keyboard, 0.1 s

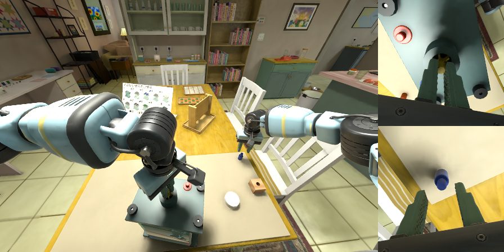R 298 529 457, 0 100 0, -98 0 17, 38. L -59 354 162, 0 100 -1, -65 0 -76, 10. Base. Camera 618, 0 62 78, 100 0 0

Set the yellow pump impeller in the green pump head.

L> f3 x10
